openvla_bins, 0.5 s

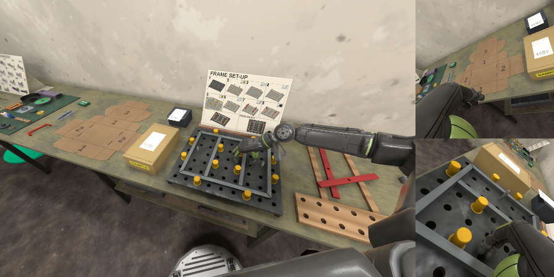R 161 102 628, -4 71 70, -95 -23 19, 36, tips 15 21 124, 24 72 126, 7 72 125, -10 41 62, -22 40 57. L -473 65 235, 0 71 71, 18 70 -70, 96, tips 15 12 123, 21 -106 124, 4 -106 125, -13 -107 122, -28 -104 102. Base. Head -10 45. Camera 1391, 0 -71 -71

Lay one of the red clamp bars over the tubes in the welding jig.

132 102 103 128 130 130 94 128 128 128 128 128 128 128 128 128 128 128 130 128 128 129 128 128 128 128 128 128 255 128 128 128 128 128 128 128 128 128 128 128 128 128 128 128 128 128 128 128 128
